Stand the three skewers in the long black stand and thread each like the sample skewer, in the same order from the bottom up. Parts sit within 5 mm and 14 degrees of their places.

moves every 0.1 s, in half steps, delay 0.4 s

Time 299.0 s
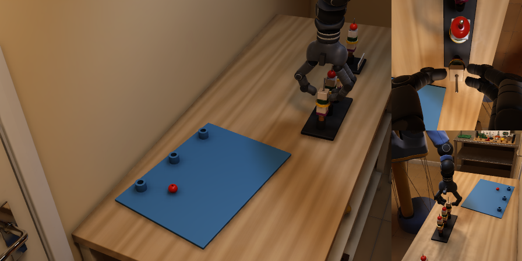C536 R577696551500600500589500454038t500469659i515529660m485529660e617534470

R432454459
R411490449
R405510447
R405520447
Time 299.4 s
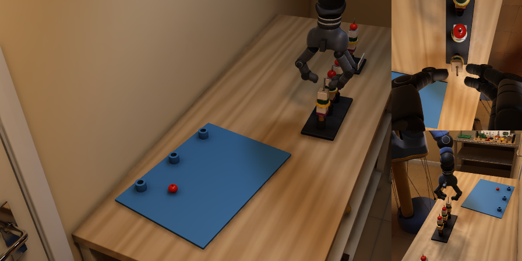C536 R577683550500600500589500454033t500472658i515527660m485527660e617527464

R406522444
R408522444
R408520444
R409520446
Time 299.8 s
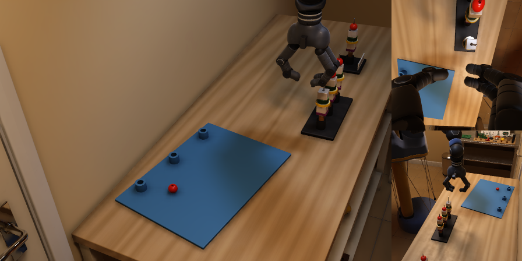C536 R560679541500600500589500454033t500472658i515527660m485527660e612523461

R407522446
R409522446
R409520446
R409520446
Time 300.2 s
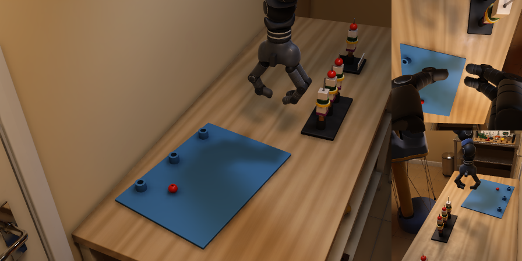C536 R542683531501600500589500453033t500472658i515527660m485527660e603526463

R408522444
R409522446e433534514
R409522446e431534511
R407520446e430536509
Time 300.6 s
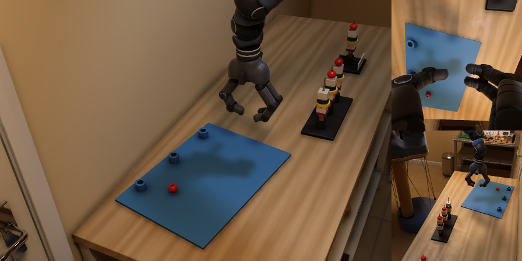C536 R519689519501600500589499453033t500472658i515527660m485527660e593530466

R408520444e430540507
R409520446e427540503
R411522447e424540500
R420526452
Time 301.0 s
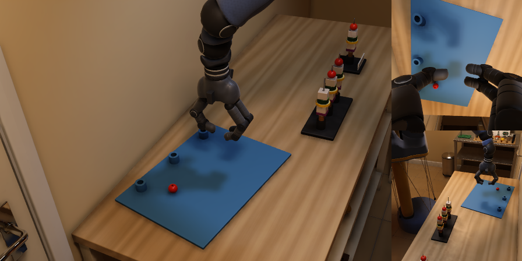C536 R499695508501600500589499453033t500472658i515527660m485527660e579536468

R434532459
R453536469
R467536480
R485532489
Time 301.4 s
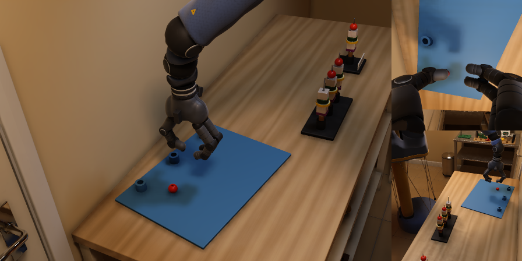C536 R479700497501600500589499453033t500472658i515527660m485527660e564542467

R495524495
R502512498
hold
hold
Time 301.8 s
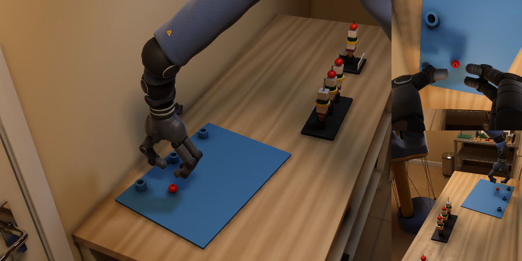C536 R468708490501600500588499453033t500472658i515527660m485527660e553549466

hold
R502516500500500502500
R502536500
R504548499502500502500
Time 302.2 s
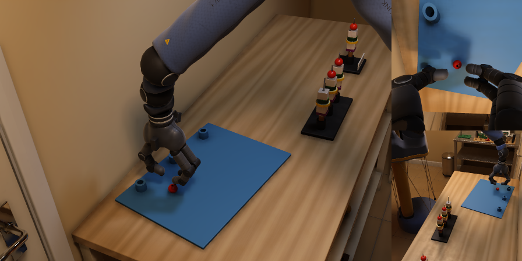C536 R467712490500600500589500453033t500472658i515527660m485527660e551551467

R504546499
R503536497
R503522497
R502508498
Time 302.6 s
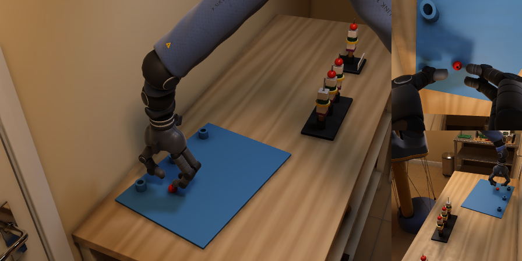C536 R467716490500600500589500454033t500472658i515527660m485527660e551554468

hold
hold
hold
Rt500504500i500495500m500495500
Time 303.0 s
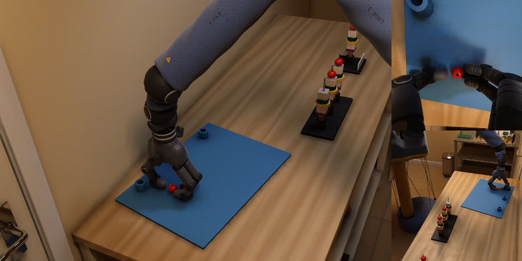C536 R467724490499600501589501453033t500472658i515527660m485527660e548559470

hold
Rt500504500i500495500m500495500
Rt500503500i500495500m500495500
Rt500503500i500495500m500495500
Rt500503500i500495500m500495500
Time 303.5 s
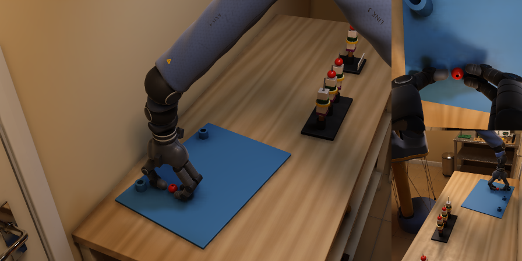C536 R467725490499600501589501454032t500472658i515526660m485526660e548560470

Rt500503500i500495500m500495500
Rt500499500i500501500m500495500
Ri500501500m500495500
Rm500495500
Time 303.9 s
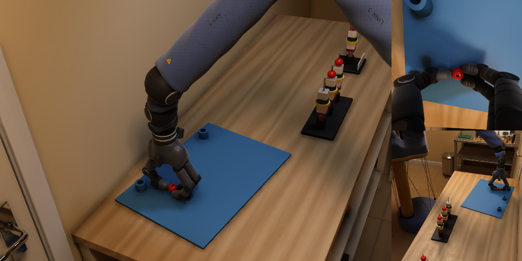C536 R467725490499600501589501454020t500477659i515519660m485519660e548560470

Rt500502499i500498499m500500499
Rt500504499
Ri500497499m500501499
hold
